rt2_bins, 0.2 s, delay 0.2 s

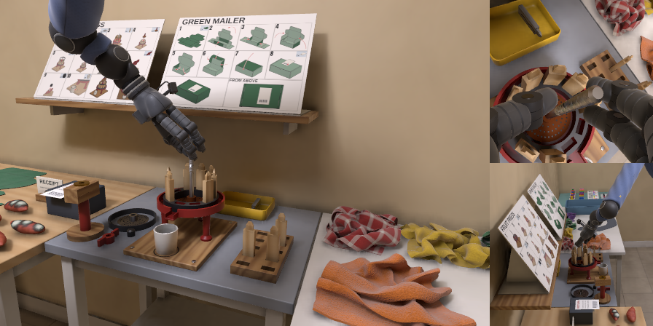R 707 -9 229, 47 -44 -77, -37 -89 28, 26, tips 0 -25 176, 15 24 178, -15 23 178. Base. Camera 141 -580 395, 79 56 -24, 59 -81 3

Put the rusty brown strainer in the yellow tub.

0 127 128 128 128 128 128 211 128 128 128 128 128 128 128 128 128 128 128 128
